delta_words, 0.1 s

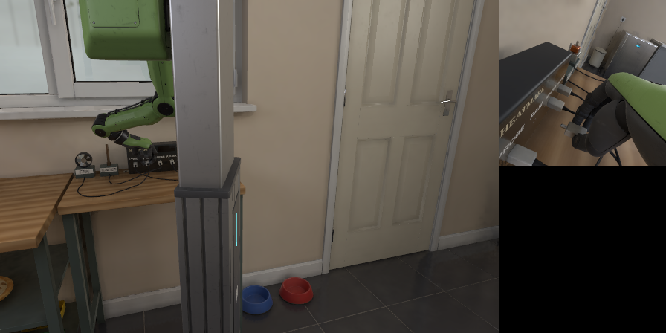R -412 365 1289, 10 95 29, 94 -19 29, 10, tips 14 35 124, 24 60 126, 7 60 125, -10 42 57. Base. Camera 1195, 0 28 96, 100 -1 0

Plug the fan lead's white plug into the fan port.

R left 1 down 12 away 14 tipnear 1 close 10t503520493i498489496m499491496r500501499
